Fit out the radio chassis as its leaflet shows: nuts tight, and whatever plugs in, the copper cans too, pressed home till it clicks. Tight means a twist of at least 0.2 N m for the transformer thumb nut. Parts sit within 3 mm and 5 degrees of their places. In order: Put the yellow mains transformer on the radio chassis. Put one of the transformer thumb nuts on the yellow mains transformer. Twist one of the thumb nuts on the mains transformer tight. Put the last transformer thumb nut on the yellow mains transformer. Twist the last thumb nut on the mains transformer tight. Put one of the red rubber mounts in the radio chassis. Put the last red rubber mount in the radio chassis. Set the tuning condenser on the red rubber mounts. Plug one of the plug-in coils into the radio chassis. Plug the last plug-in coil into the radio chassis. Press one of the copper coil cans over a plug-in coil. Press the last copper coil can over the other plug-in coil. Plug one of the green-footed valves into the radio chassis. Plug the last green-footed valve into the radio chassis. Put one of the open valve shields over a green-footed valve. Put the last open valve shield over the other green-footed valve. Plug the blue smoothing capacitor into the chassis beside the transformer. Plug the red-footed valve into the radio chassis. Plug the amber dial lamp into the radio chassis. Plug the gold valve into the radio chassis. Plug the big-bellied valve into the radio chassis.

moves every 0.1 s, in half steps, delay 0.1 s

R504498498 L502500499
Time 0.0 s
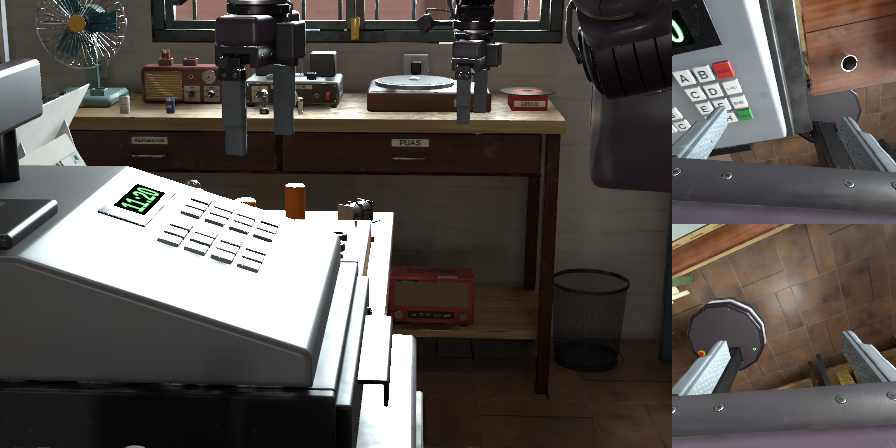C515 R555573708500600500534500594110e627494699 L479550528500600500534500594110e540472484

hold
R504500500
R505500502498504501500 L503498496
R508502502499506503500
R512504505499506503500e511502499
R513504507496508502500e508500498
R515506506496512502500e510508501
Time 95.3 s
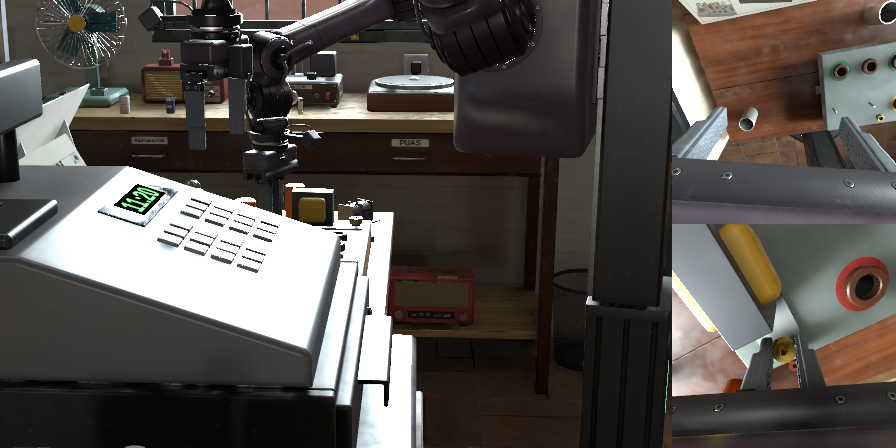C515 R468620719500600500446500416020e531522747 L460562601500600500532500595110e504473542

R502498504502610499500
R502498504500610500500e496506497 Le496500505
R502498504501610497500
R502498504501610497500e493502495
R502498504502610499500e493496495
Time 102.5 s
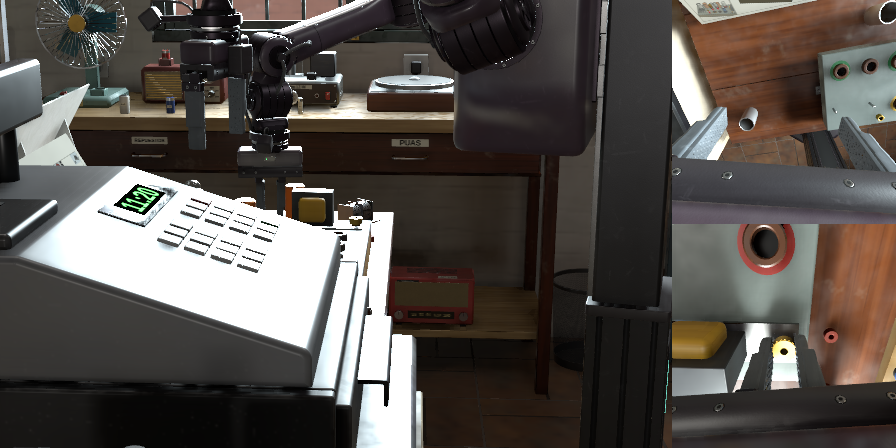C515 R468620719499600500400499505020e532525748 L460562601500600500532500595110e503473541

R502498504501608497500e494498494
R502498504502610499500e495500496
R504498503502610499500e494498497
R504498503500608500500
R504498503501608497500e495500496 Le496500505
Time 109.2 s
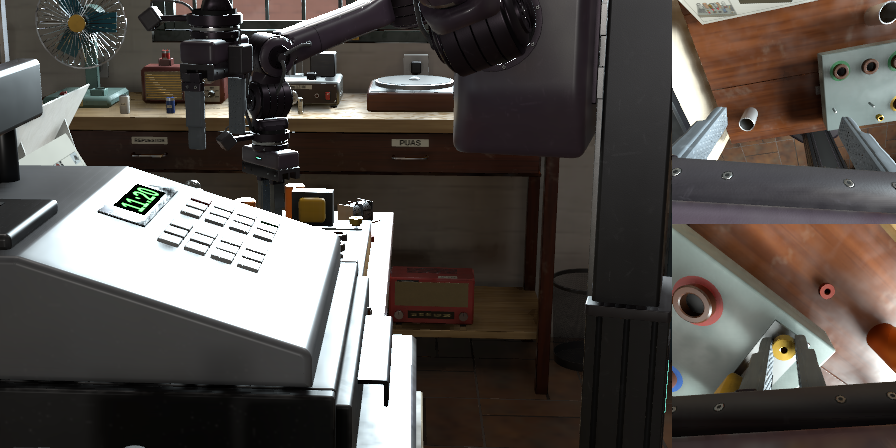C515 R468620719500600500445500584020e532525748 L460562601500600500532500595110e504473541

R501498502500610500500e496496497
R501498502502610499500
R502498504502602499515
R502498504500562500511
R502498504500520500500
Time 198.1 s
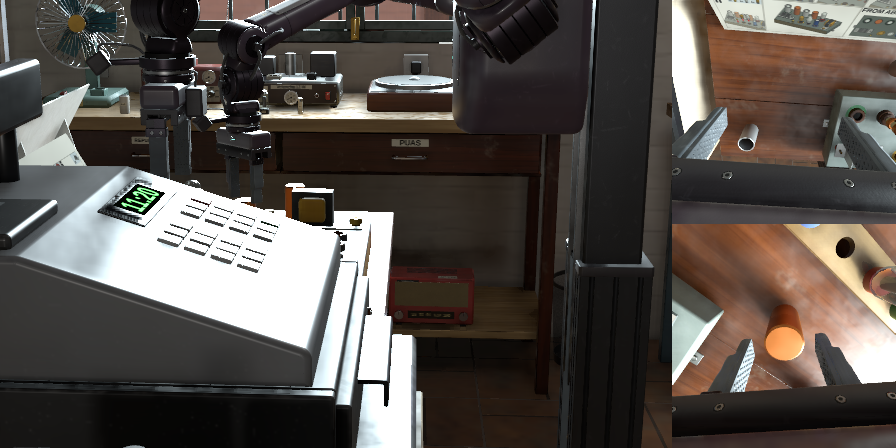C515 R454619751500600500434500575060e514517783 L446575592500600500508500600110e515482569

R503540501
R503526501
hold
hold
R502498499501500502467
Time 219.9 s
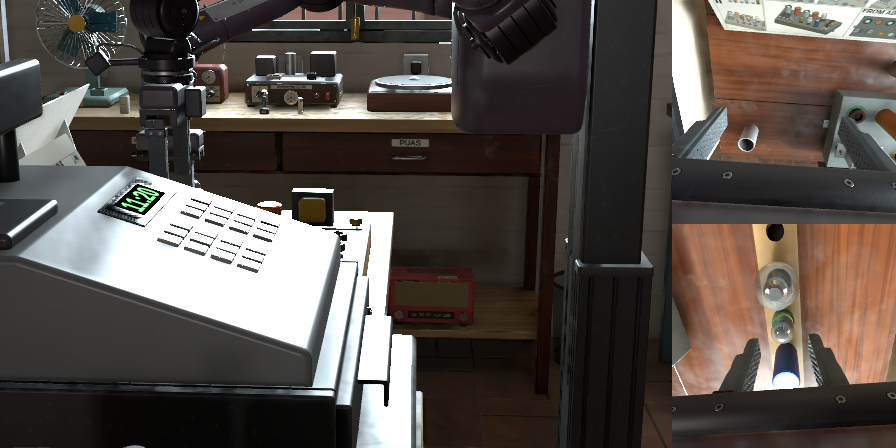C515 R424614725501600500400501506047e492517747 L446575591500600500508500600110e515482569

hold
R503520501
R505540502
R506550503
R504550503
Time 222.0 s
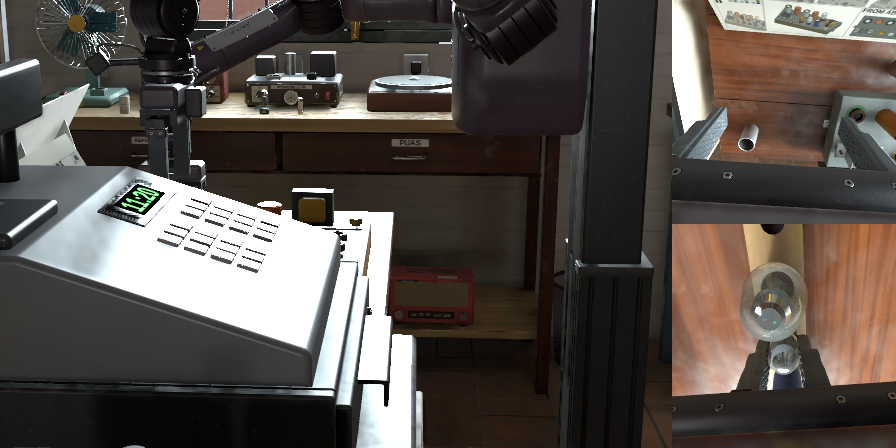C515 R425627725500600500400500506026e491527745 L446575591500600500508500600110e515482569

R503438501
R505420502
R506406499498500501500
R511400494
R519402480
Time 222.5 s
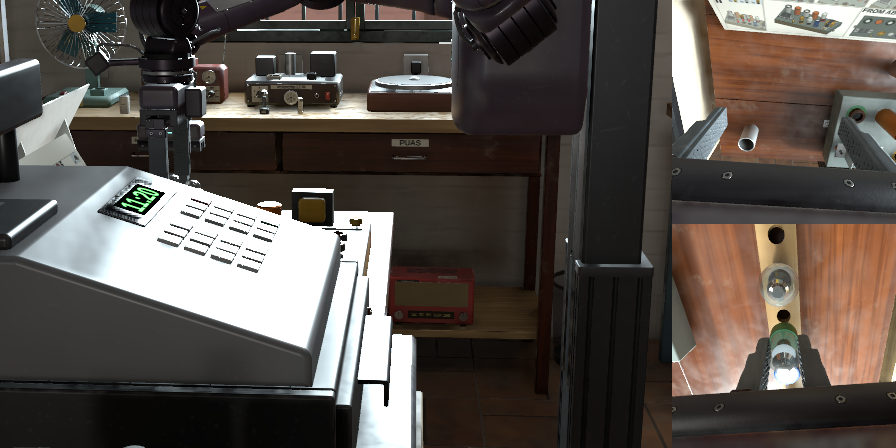C515 R425607724499600500400499506026e493516749 L446575591500600500508500600110e516482569

R530412463e509448495
R543430445e510444490
R553450430e510450485
R561470421e507464483
R565484419e501478481
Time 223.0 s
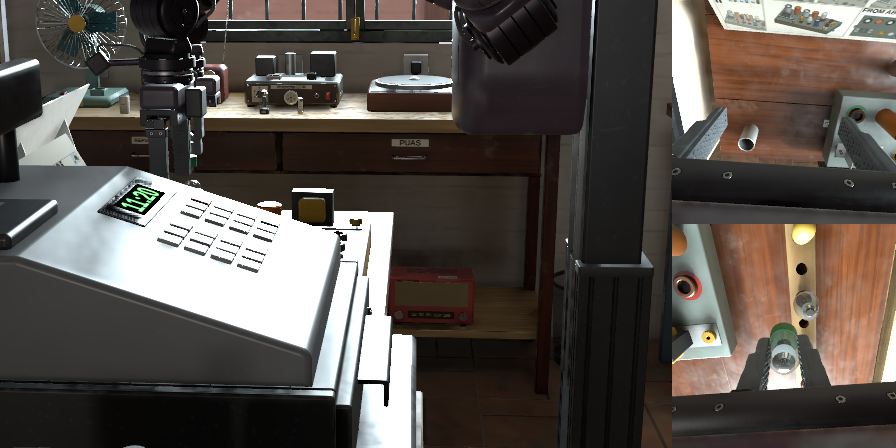C515 R435587710499600500400499506026e497500751 L446575591500600500508500600110e515482569

R562492418e497488479
R562492418e496484468
R564494417e496486463
R565494419e493494463
R564496417
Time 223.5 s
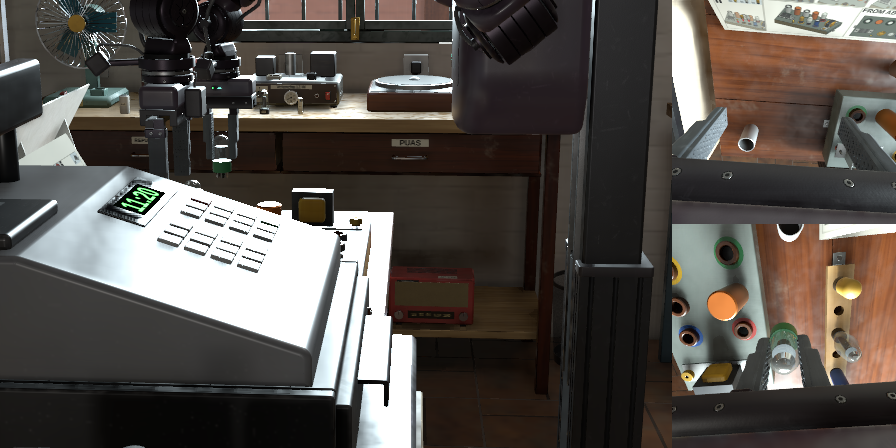C515 R453586687499600500400499506026e497494745 L446575591500600500508500600110e515482569

R562502418
R561522423
R553540434
R534558458
R515568482e486538474
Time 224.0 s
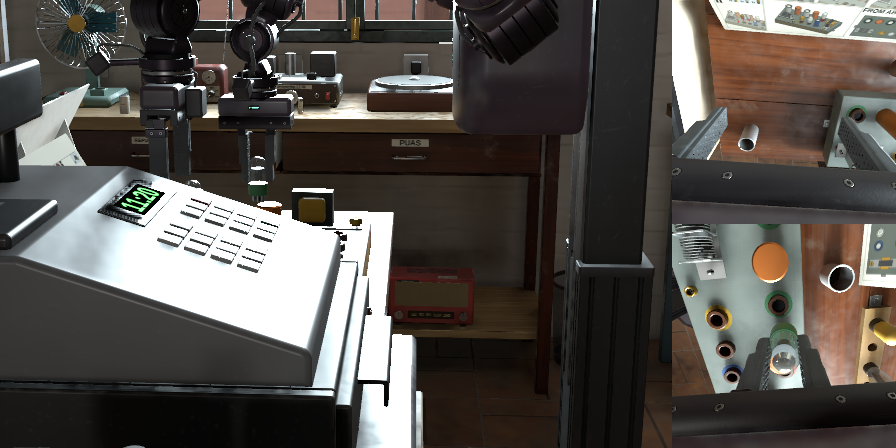C515 R468592666499600500400499506026e494498733 L446575591500600500508500600110e515482569

R505560497e490530482
R504542503500500500500
R504522503
hold
hold
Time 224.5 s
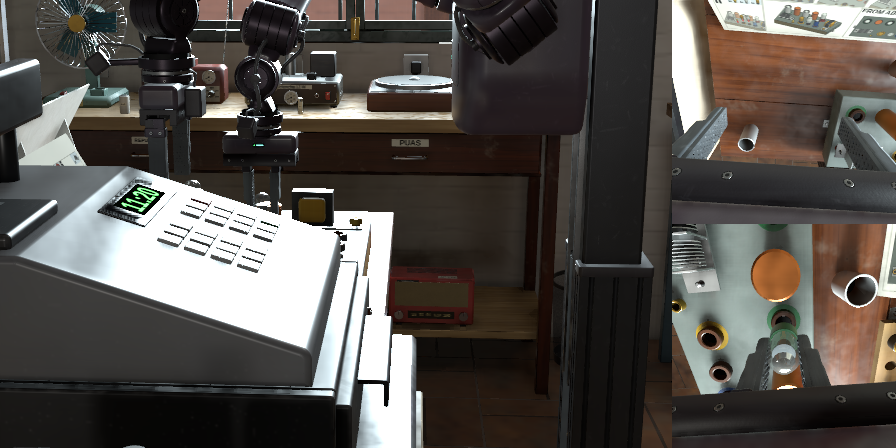C515 R469604664500600500400500506026e492505729 L446575592500600500508500600110e515482569

hold
R502500504
R502504504
R502508504
R504508503
R504508503
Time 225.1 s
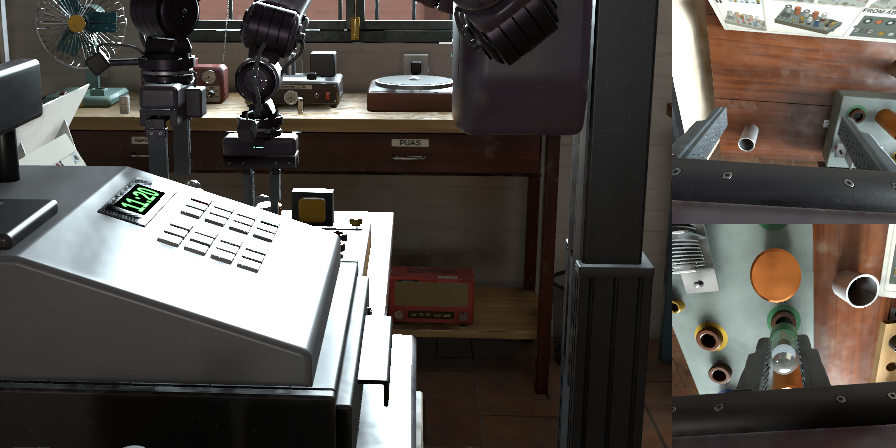C515 R469605664500600500400500506026e491505729 L446575591500600500508500600110e515482569

R502508504
R502508504
R504510503
R504510503
R504510503
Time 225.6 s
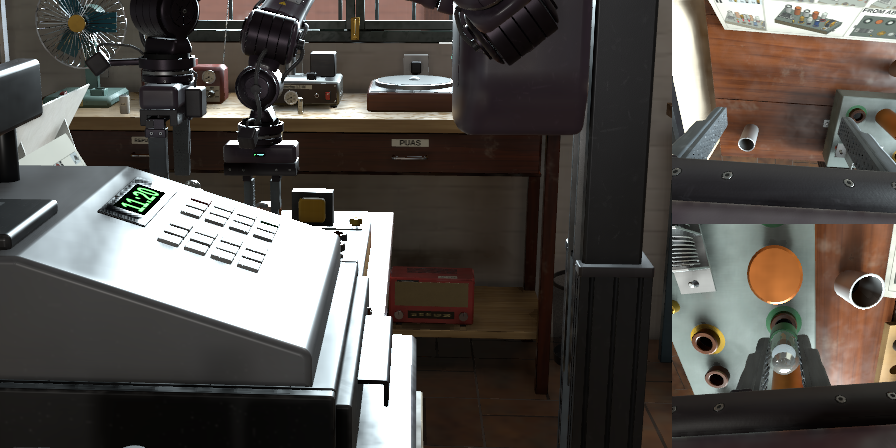C515 R469608665500600500400500506026e491507729 L446575591500600500508500600110e515482569

R503508501
R501508502
R502508504
R504508503
R504508503
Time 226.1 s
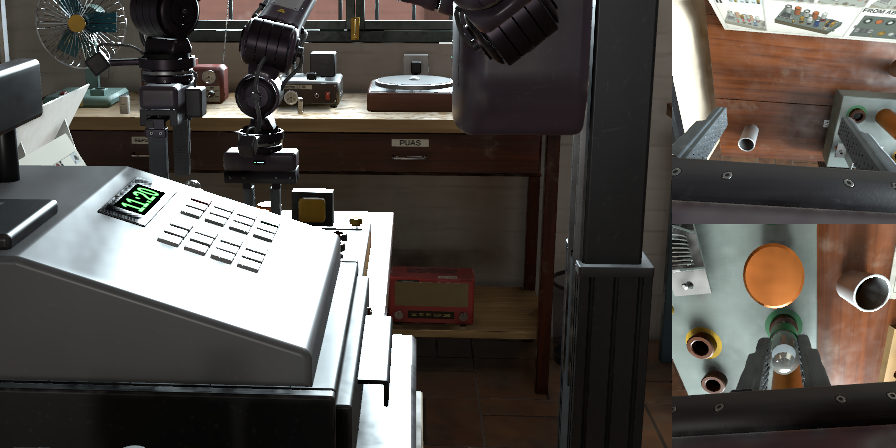C515 R469611665500600500400500506026e491509729 L446575591500600500508500600110e515482569

R504508503
R503508501
R503510501
R503512501
R503514501
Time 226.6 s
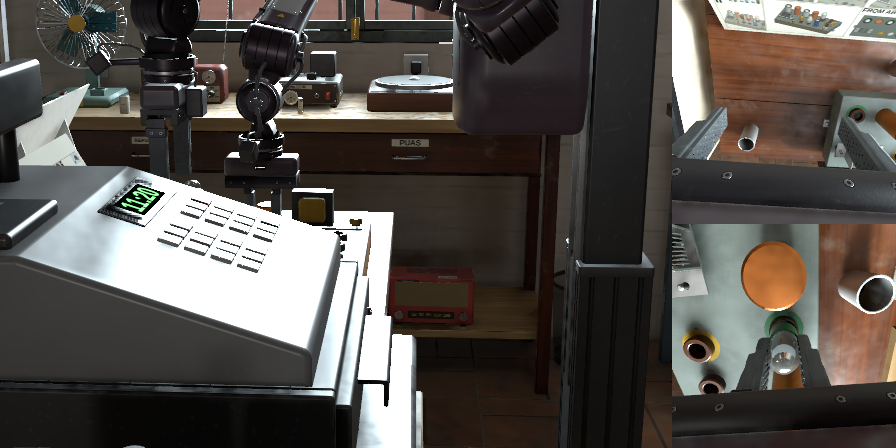C515 R469613665500600500400500506026e490510728 L446575591500600500508500600110e515482569

R504514503
hold
R501510502
hold
hold
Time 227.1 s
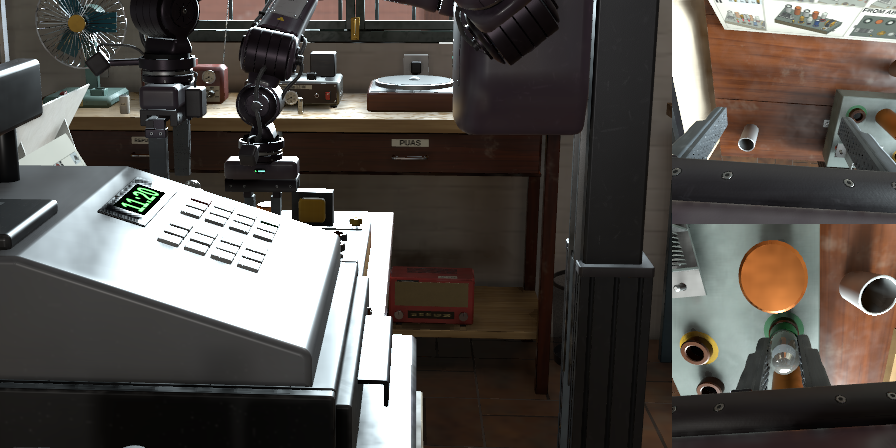C515 R469614665500600500400500506026e490511728 L446575591500600500508500600110e515482569

R503502501
R503500501500500500514
R503498501499500498513
hold
hold
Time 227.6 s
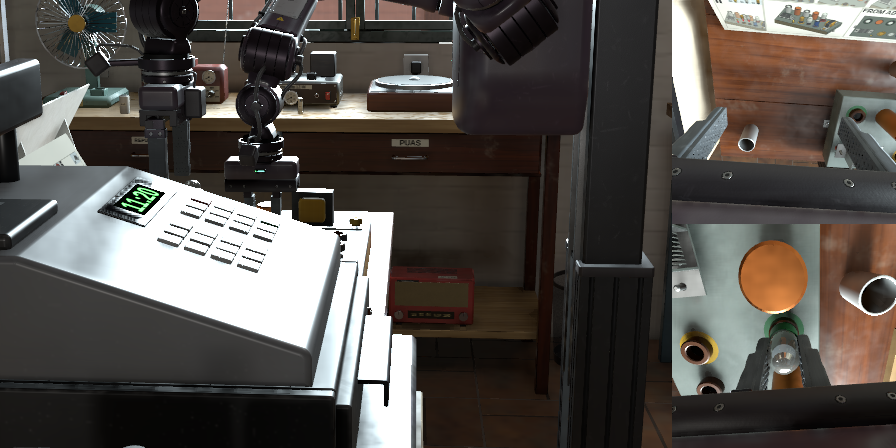C515 R469614665500600500400500506026e490511728 L446575591500600500508500600110e515482569

hold
hold
R502494504
R502476504
R501454506499500503508
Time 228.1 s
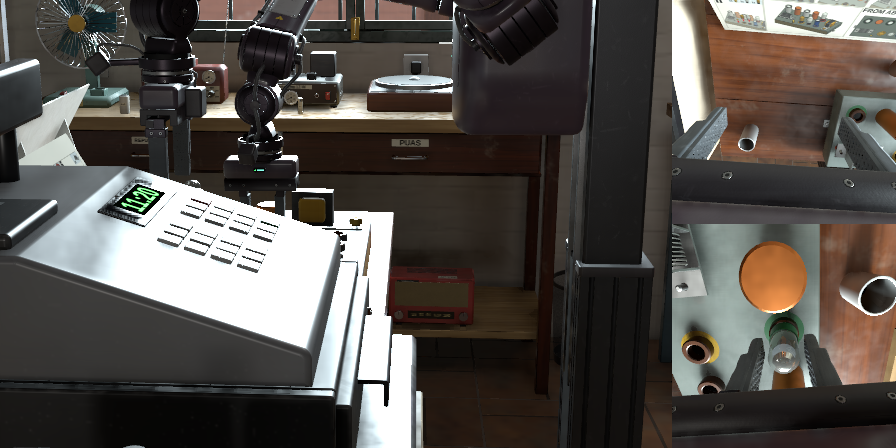C515 R469613665501600500400501506039e490511728 L446575591500600500508500600110e515482569

R496436518501502502500e509462520
R491424534500504500500e514454529
R484430559499504498500e517456548
R474442578499506498500
R469462592500506500500
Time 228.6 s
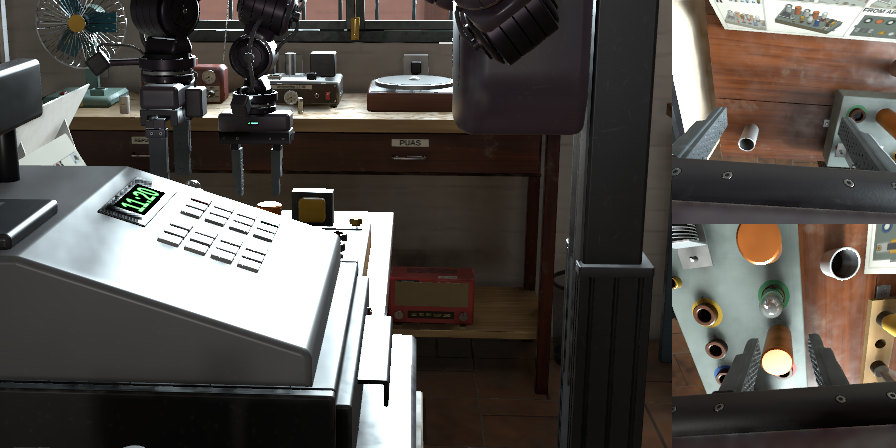C515 R466595674500600500400500509047e493500737 L446575591500600500508500600110e515482569

R468480600500506500500
R468492600500506500500
R466500601500506500500
R467506602500508500500e520500544
R467510602503508501500
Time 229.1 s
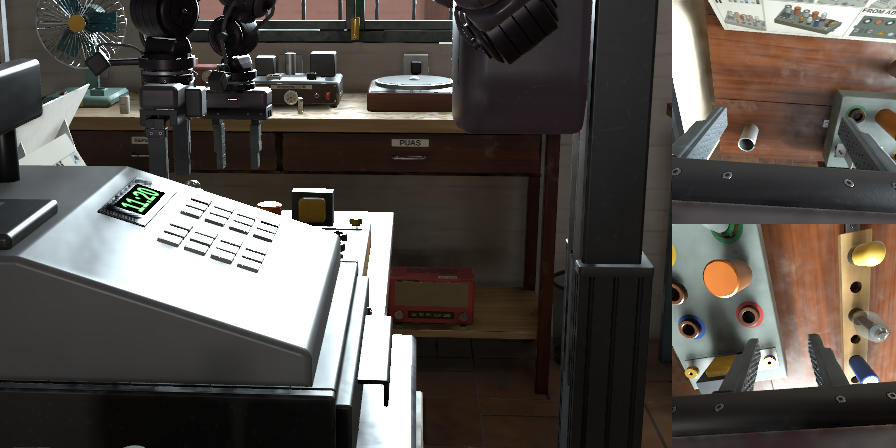C515 R456592702500600499401500515047e500498756 L446575591500600500508500600110e515482569

R468514600501506502500
R467518598500506500500
R468520600500506500500
R468520600501506502500
R468520600501506502500
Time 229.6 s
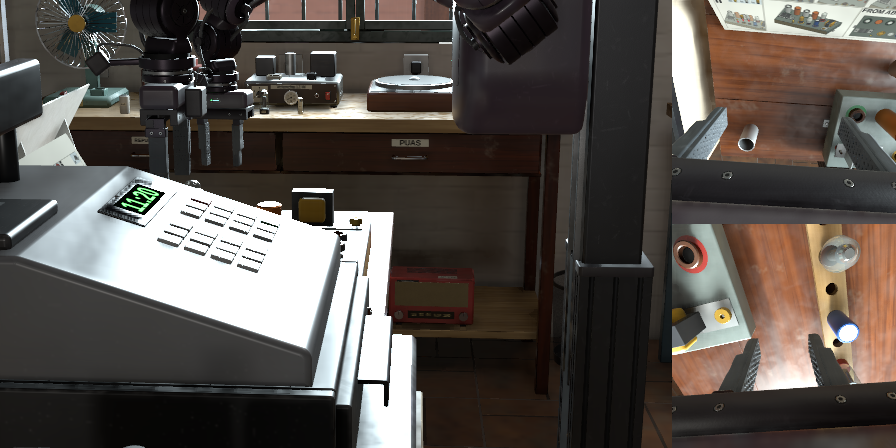C515 R446597729500600499402500521047e505500767 L446575592500600500508500600110e515482569

R467520598500508500500
R467522598500508500500
R467524598501506502500e490538503
R469526597501506502500e486546499
R470528596501506502500
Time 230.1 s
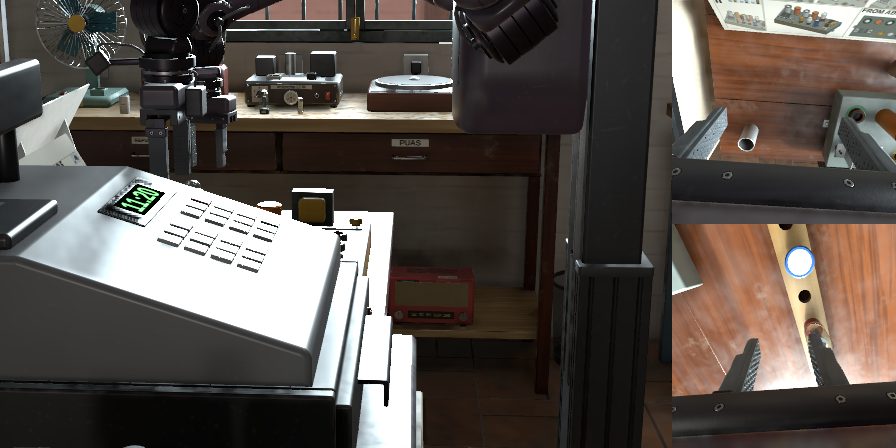C515 R435603756500600499404500527047e505507771 L446575592500600500508500600110e515482569

R473530588501506502500
R476532577e472550470
R483532553503502501500e471552468
R492530532e478546469
R499518514
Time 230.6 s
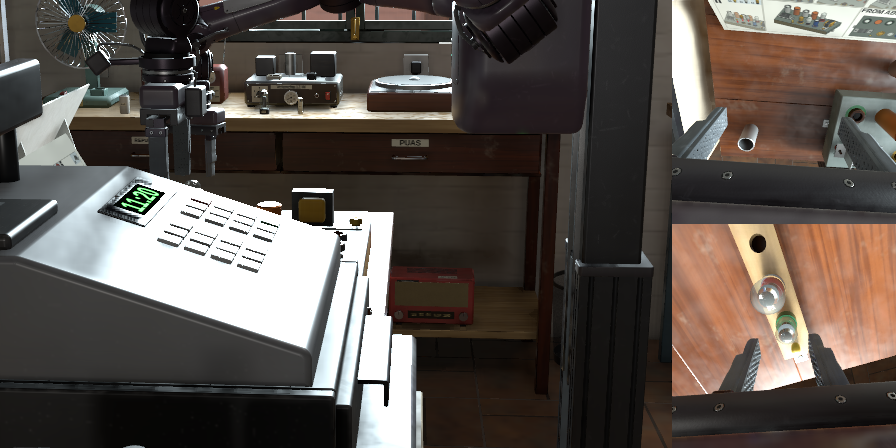C515 R428612777500600500405500531047e500519767 L446575592500600500508500600110e515482569

hold
hold
R504498500500502500500
hold
hold
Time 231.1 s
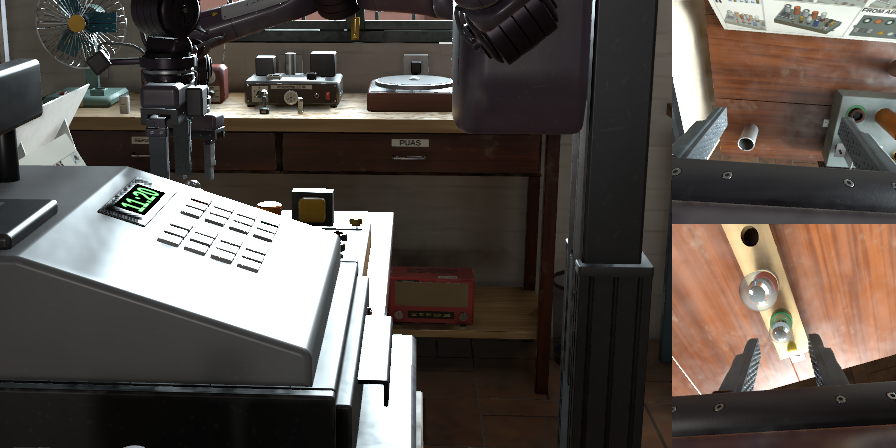C515 R427614778500600500405500532047e499522765 L446575592500600500508500600110e515482569

R505498497
hold
R508508498
R510528497
R510546497
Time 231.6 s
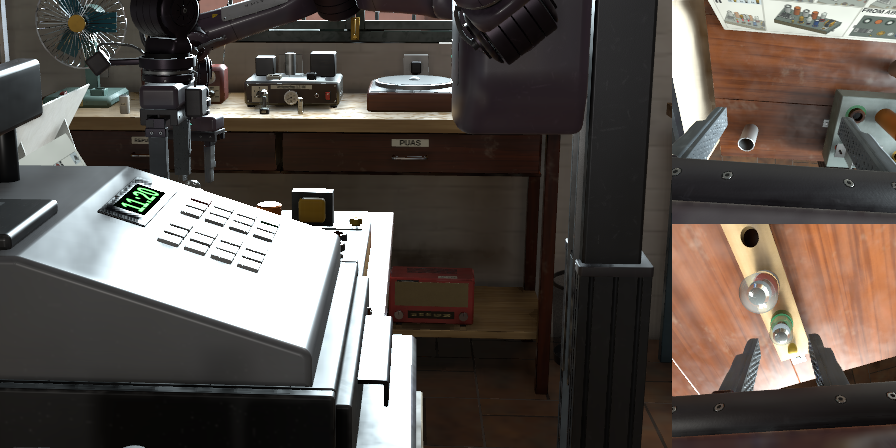C515 R428616777500600500405500532047e499522765 L446575592500600500508500600110e515482569

R506552499
R504544500
R504532500
R506518499
hold
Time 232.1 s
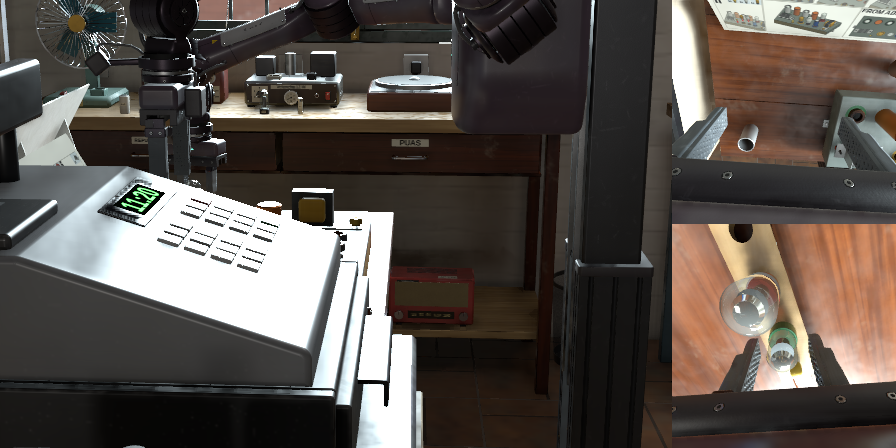C515 R428628778500600500405500532047e498530763 L446575592500600500508500600110e515482569

hold
hold
R506498499500500500466
hold
hold
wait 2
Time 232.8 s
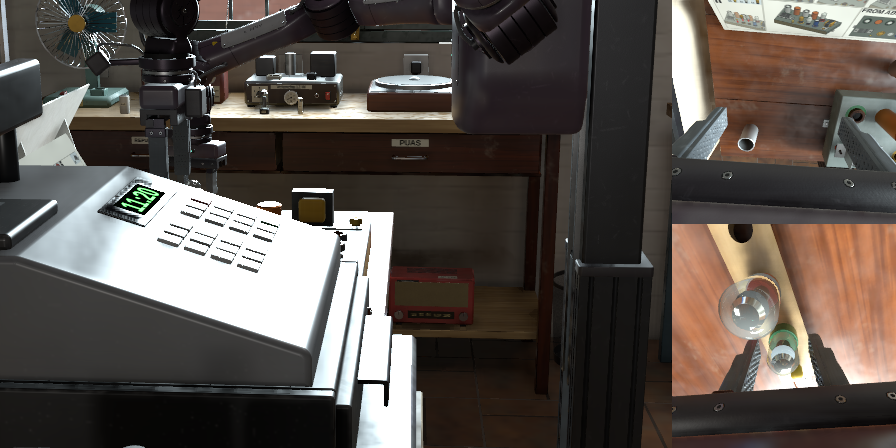C515 R428628777500600500405500532043e498531762 L446575592500600500508500600110e515482569

hold
hold
hold
R504488500 L504490503
R504470500 L503474510
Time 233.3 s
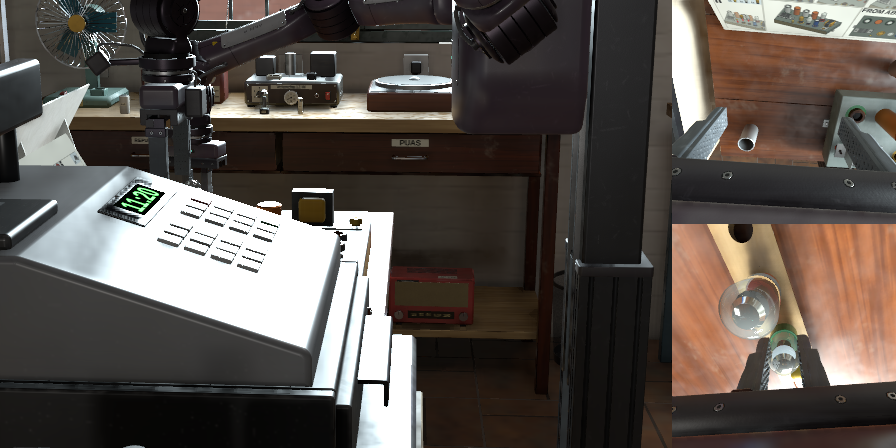C515 R428628777500600500405500532025e498531762 L446575592500600500508500600110e515482569

R506448499 L504462523
R507430501 L508458539
R506418499 L508458548
R509410495 L507462546
R515408482 L505474534
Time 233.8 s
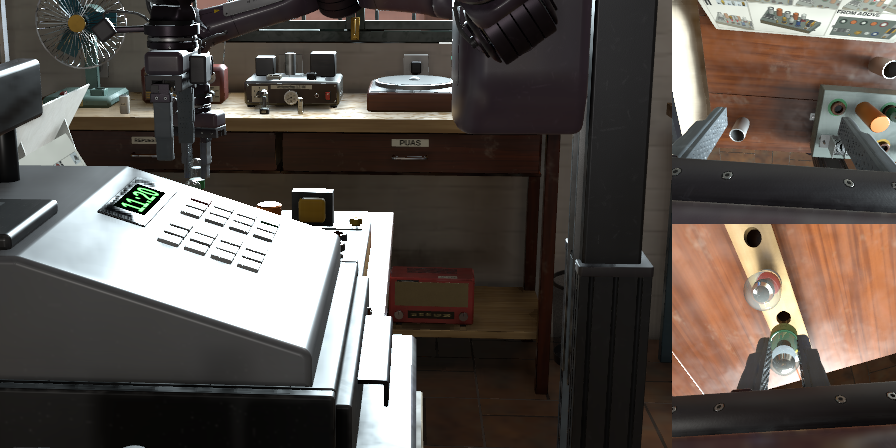C515 R428610777500600500405500532025e500521767 L446564601500600500508500600110e516478572

R527416467 L503490514
R542438447
R553468430
R560494422e529484528 L504498498
R560506422e522488520
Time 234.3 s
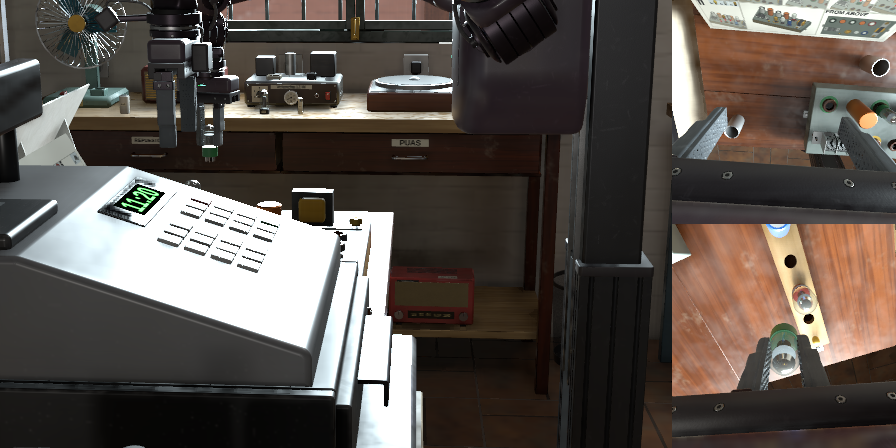C515 R438594764500600501405499532025e509509777 L447562604500600500508500600110e516476575

R559508424e514496513
R557508425e510490506
R551506431e505488502
R543504442
R530502463
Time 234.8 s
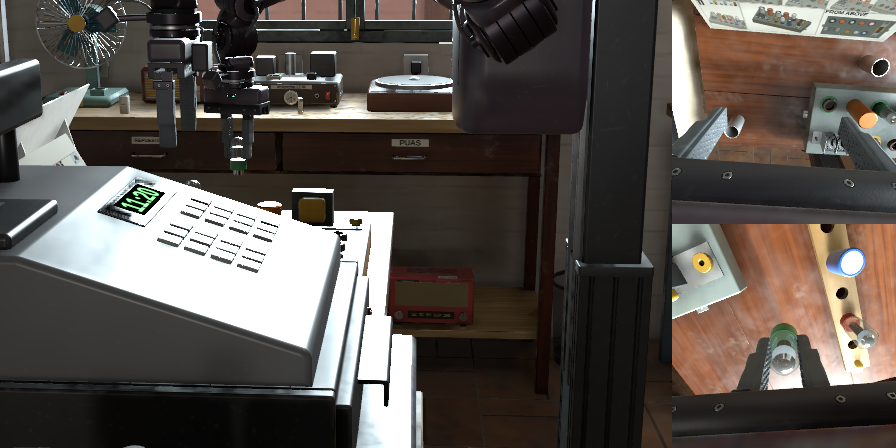C515 R453597745500600501405499532025e514506781 L447562604500600500508500600110e516476575

R515502485
hold
hold
hold
B500500502
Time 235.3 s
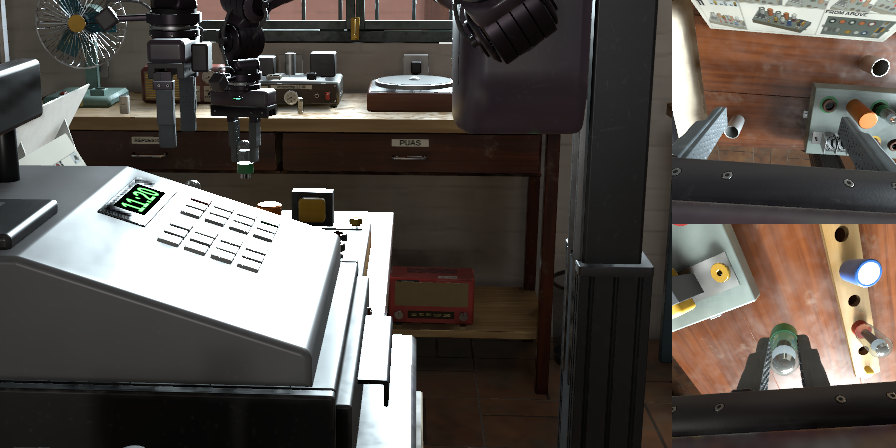C515 R455597741500600500405500532025e514506781 L446562604500600500508500600110e516476575

B500500510
B500500521
B500500531
B500500540
B500500550
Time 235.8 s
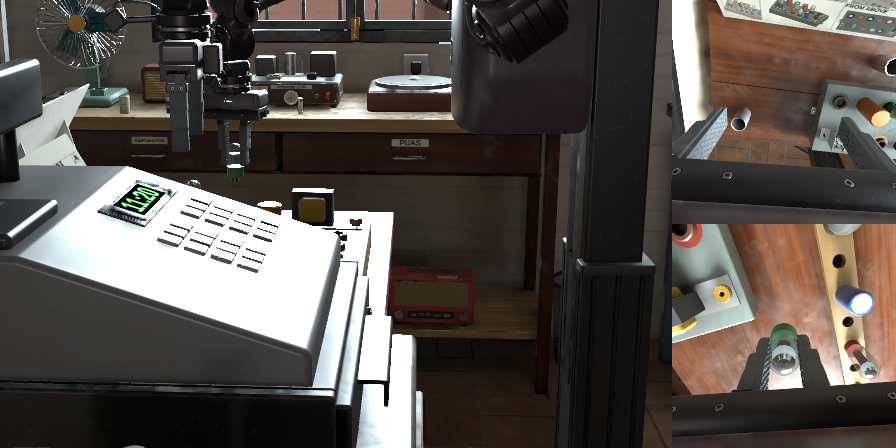C515 R451597732500600500403500525025e508506777 L452562595500600500501500600110e521476571

B500500558
B500500564
B500500569
B500501573
B501501576
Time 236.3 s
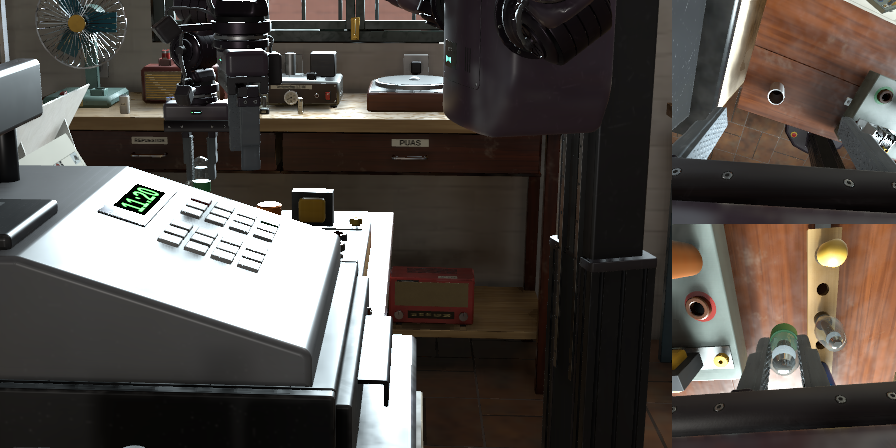C515 R439597700500600500400500500025e486506759 L474562566500600500477500597110e546476561

B501500577
B500500576
B500500574
B500500571
B500500566
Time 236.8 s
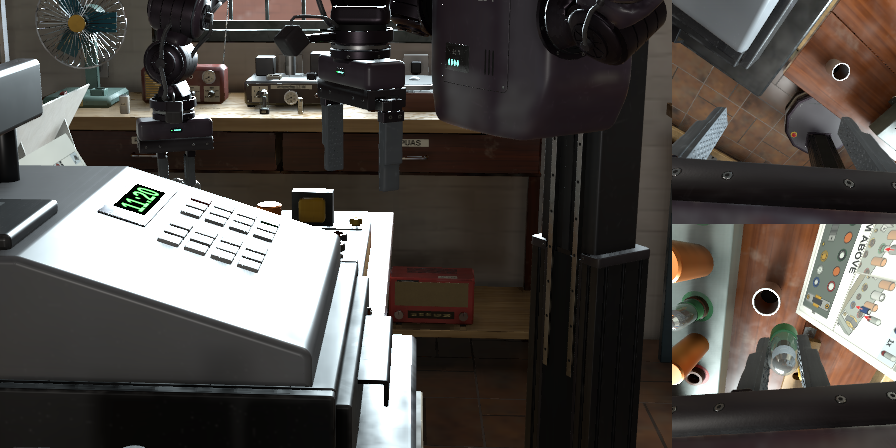C515 R437597658500600500404500471025e464506728 L508562540500600500449500586110e579476556

B500500559
B500500551
B500501543
B500501534
B500500523
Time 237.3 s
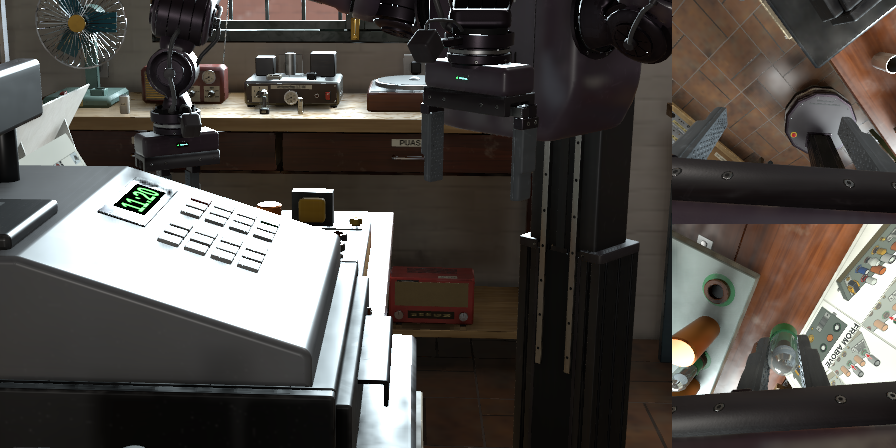C515 R442597629500600500412500453025e454506701 L536562529500600500433500574110e604476559

B500499513
hold
hold
hold
R503498501
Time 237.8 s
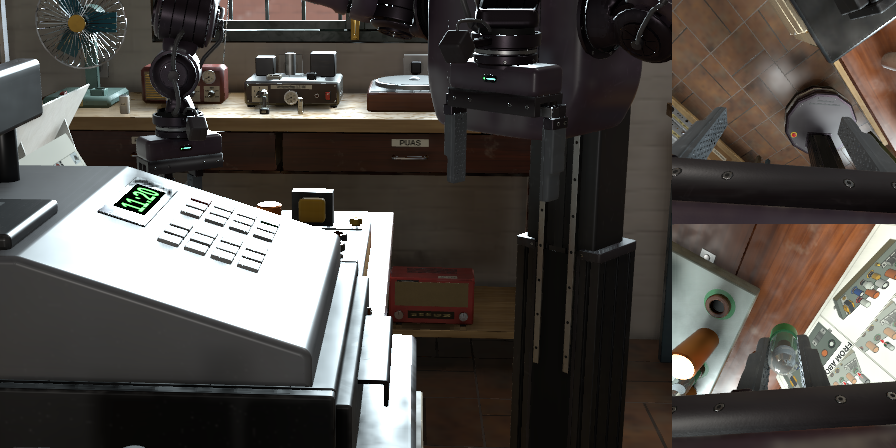C515 R443597625500600500414500450025e453506695 L541562528500600500431500572110e609476560

hold
hold
hold
hold
R517504507
R536508512500502500500
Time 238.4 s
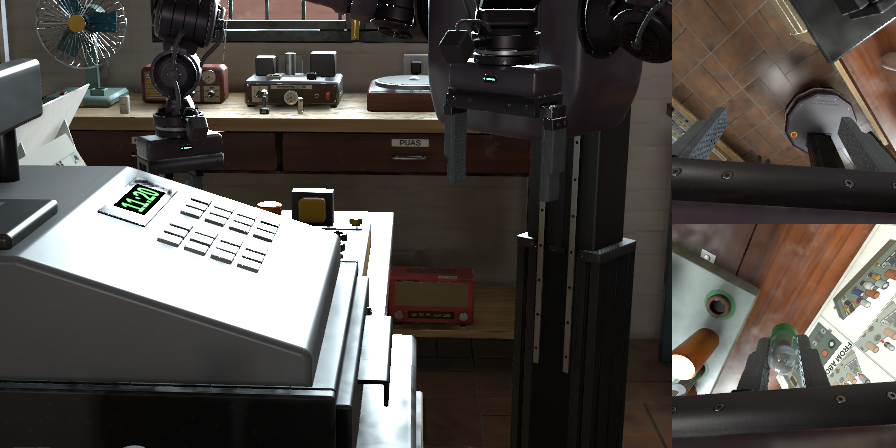C515 R444597625500600500414500450025e453506696 L541562527500600500431500572110e609476560

R554512519500504500500
R565516524500506500500
R570518523500506500500
R566518521499506498500
R555514518
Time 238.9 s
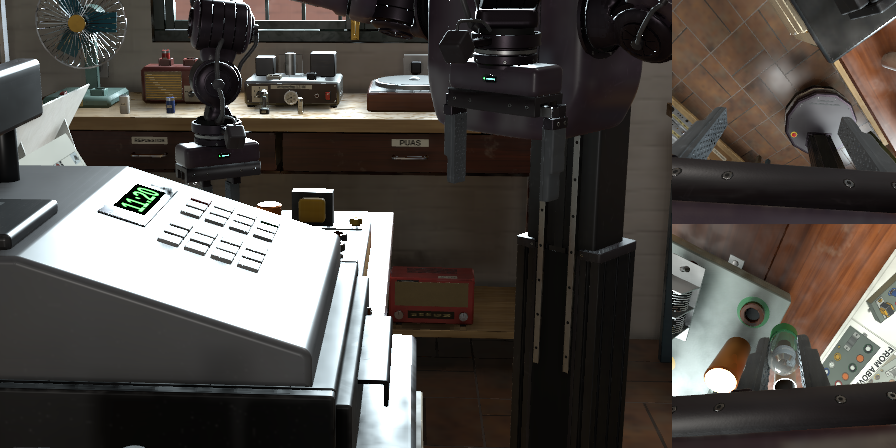C515 R458601630499600500412499453025e452509700 L541562528500600500431500572110e609476560

R540510515500502500500e500502496
R522504506e501494493
R508500502
hold
hold
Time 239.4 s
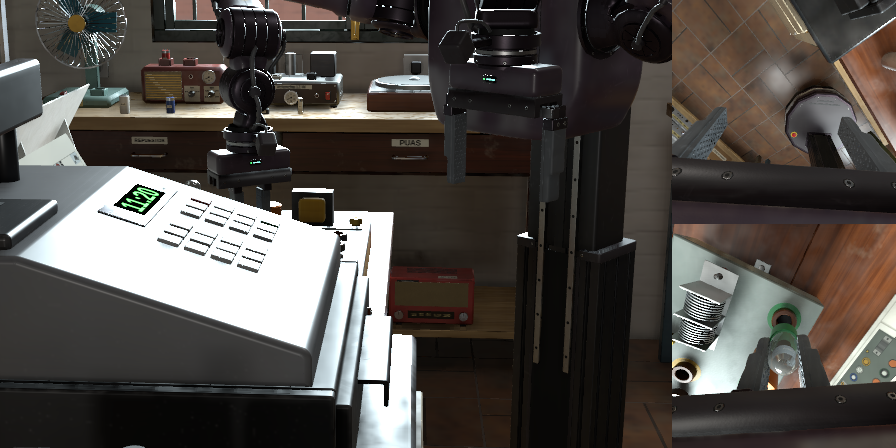C515 R467604632500600500411500455025e452509700 L541562527500600500431500572110e609476560

hold
hold
hold
R502498499
hold
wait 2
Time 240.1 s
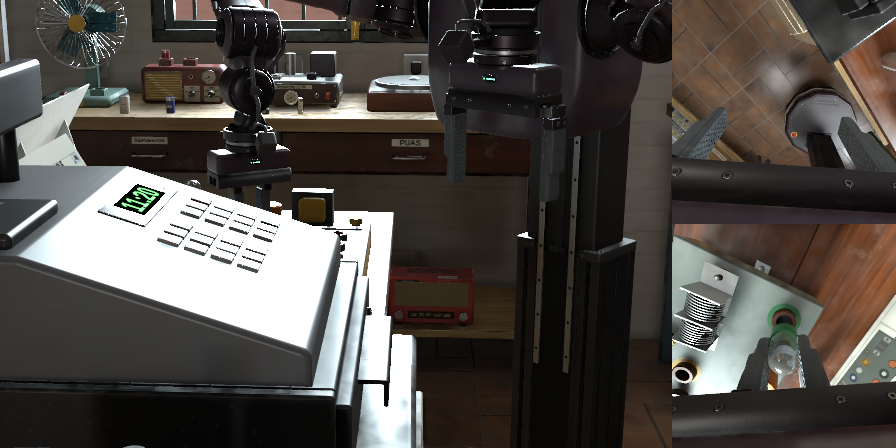C515 R467604632500600500411500455025e452509700 L541562527500600500431500572110e609476560

R502502504
R502506504
R501510502
R500510500
R501508502
R501508502
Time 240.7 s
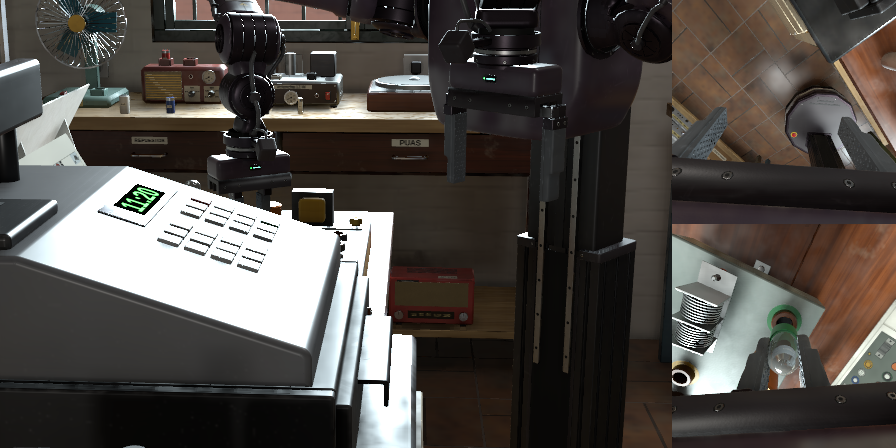C515 R467606632500600500411500455025e452510700 L541562528500600500431500572110e609476560

R501510502
R501510502
R504510503
R504510503
R501508502
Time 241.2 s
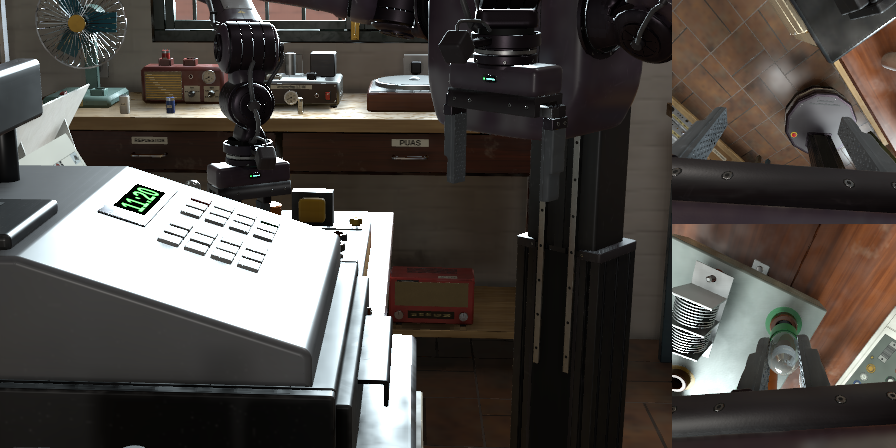C515 R467609632500600500411500455025e451512699 L541562527500600500431500572110e609476560

R501508502
R501508502
R501508502
R501508502
R501508502500502500500
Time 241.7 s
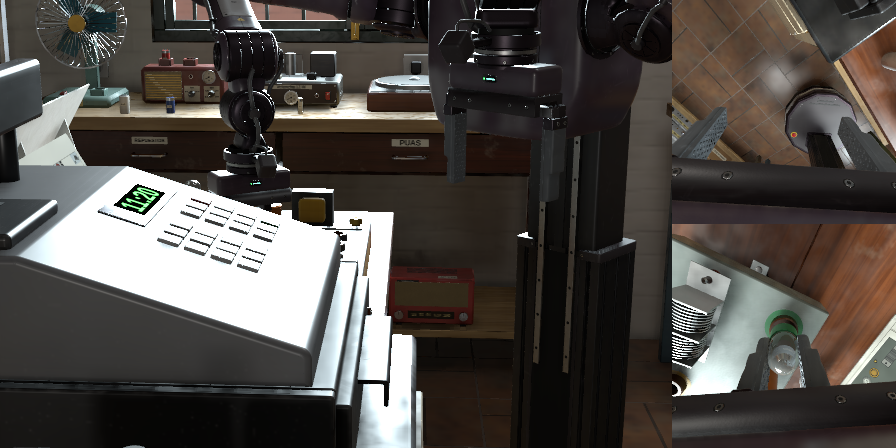C515 R467612632500600500411500455025e451513698 L541562527500600500431500572110e609476560

R501510502
R501510502
R501512502
R501516502
hold
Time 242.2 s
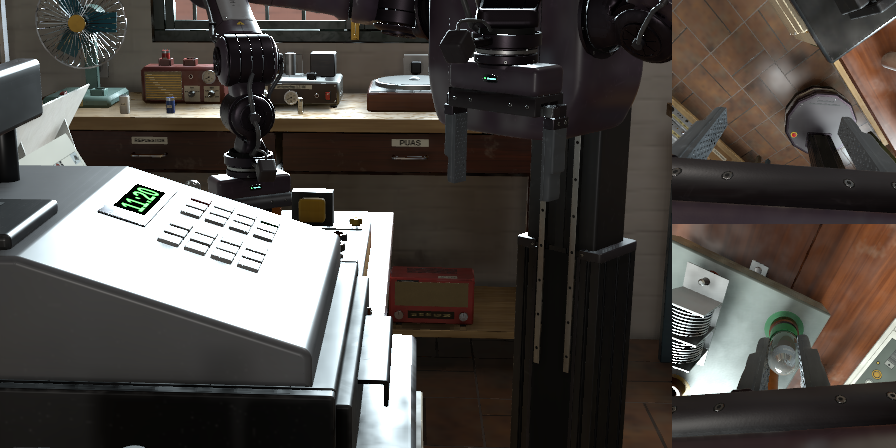C515 R467613632500600500410500456025e451514698 L541562528500600500431500572110e608476560

hold
R501508502
R501508502500500500500
hold
R501506502
R501502502
R501500502500500500515
R501500502500500500514
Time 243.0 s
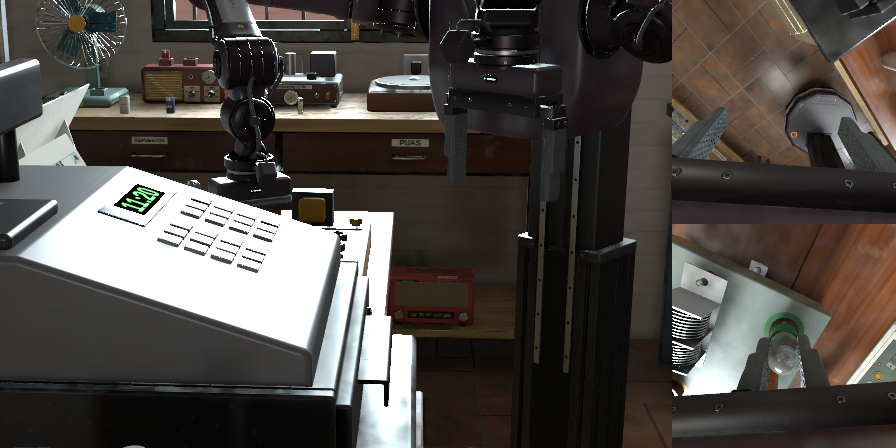C515 R467614632500600500410500455025e451514697 L541562527500600500431500572110e608476560

hold
hold
hold
hold
R505496493500502500521
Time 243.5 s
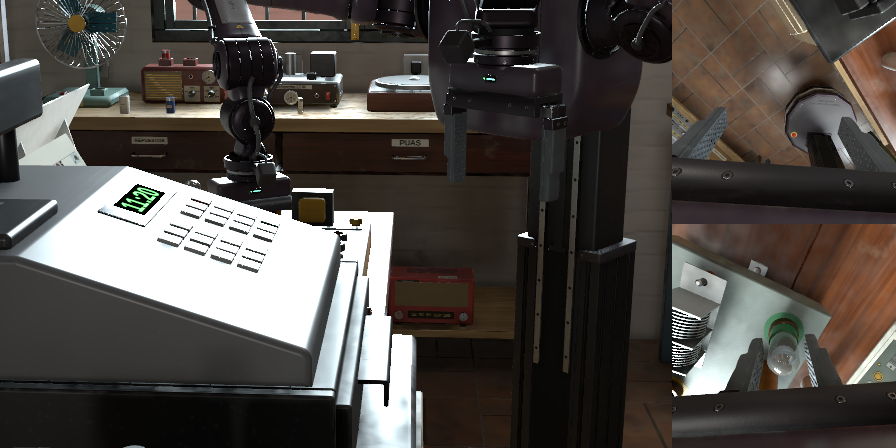C515 R467614632500600500410500456039e451514697 L541562527500600500431500572110e609476560

R512494473500504500500
R517496447500508500500
R521496427500516500500e509500420
R527496412500522500500e515500407
R532496405500524500500
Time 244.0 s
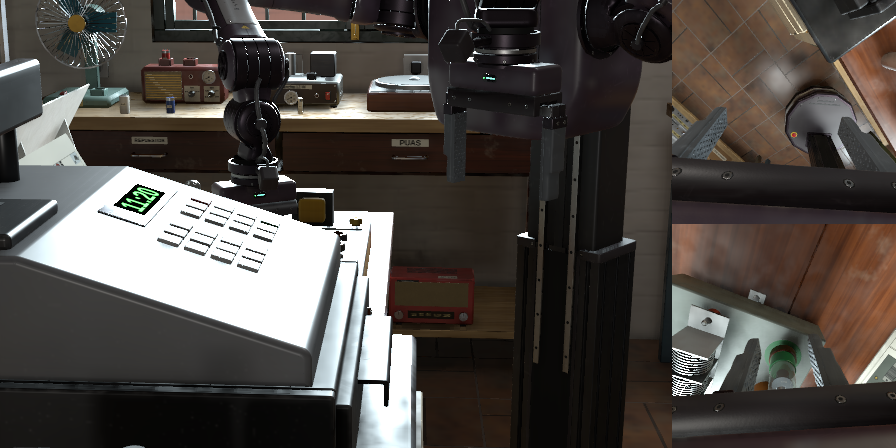C515 R470614621500600500407500462053e452514686 L541562528500600500431500572110e609476560

R535496401500526500500
R532496400500526500500
R532496400498526501500
R533498402498526501500e553510409
R531500406498526501500
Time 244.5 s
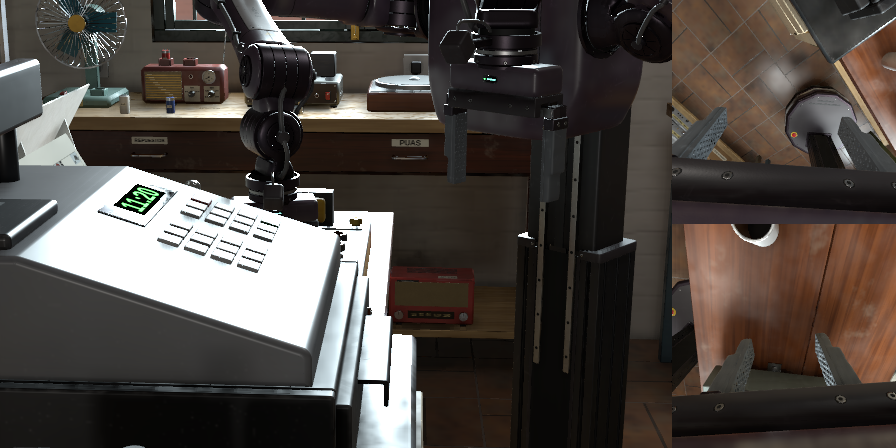C515 R479613593500600501401500486060e461518660 L541562527500600500431500572110e609476560

R526502410498524501500
R524508427500518500500
R517514447500510500500
R508514473498504501500
R502506492
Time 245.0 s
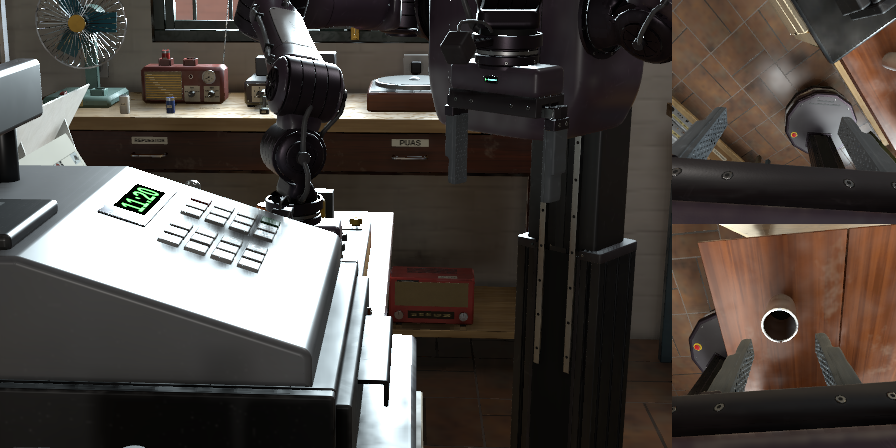C515 R486615570500600501400500505060e478522640 L541562527500600500431500572110e609476560

R499500503
hold
hold
hold
R501518502
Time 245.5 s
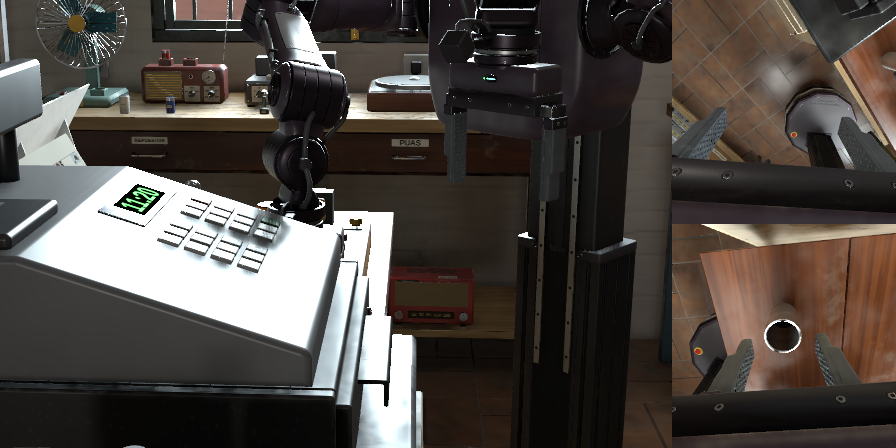C515 R487616569500600500400500506060e479523639 L541562527500600500431500572110e609476560

R501540502
R502550504
R500548504
R500538504
R500524504
